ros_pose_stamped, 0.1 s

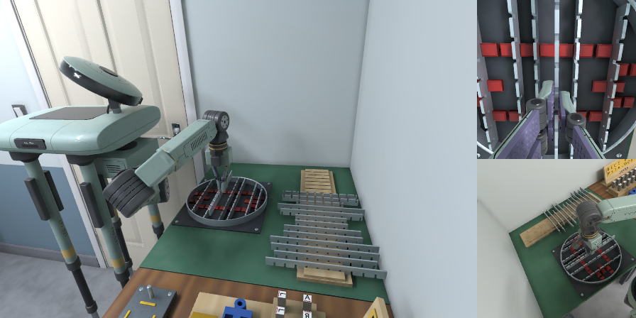R 494 38 952, -1 -2 -100, -100 -2 1, 4. Base. Camera 801 -771 1444, -26 87 -41, 97 25 -7
pose: {position: {x: 0.4939, y: 0.0384, z: 0.9518}, orientation: {x: 0.716, y: -0.699, z: 0.003, w: 0.008}}
gripper: {position: 0.0036}
base: {forward: 0.0000, left: 0.0000, turn_left: 0.000}

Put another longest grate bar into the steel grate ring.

pose: {position: {x: 0.4943, y: 0.0387, z: 0.9529}, orientation: {x: 0.714, y: -0.700, z: 0.004, w: 0.007}}
gripper: {position: 0.0001}
base: {forward: -0.0001, left: 0.0000, turn_left: 0.000}
